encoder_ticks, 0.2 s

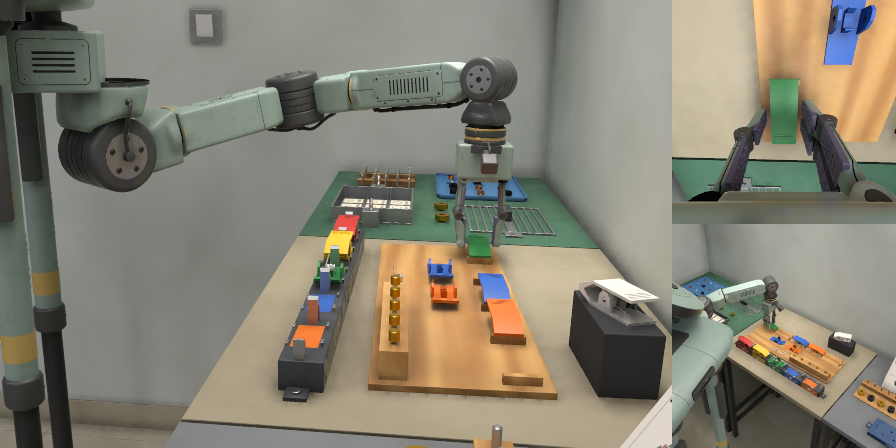R joints -32 99 84 82 81 97 58, 794 -96 45, -1 -1 -100, -95 33 0, 44. Torso joints 579. Base. Camera 287 -1147 350, 24 94 -25, 97 -25 1
1679,3180,3004,2985,2968,3153,2708,44,579,0,0,2048

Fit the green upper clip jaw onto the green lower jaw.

1679,3180,3003,2985,2968,3153,2708,4,579,0,0,2048
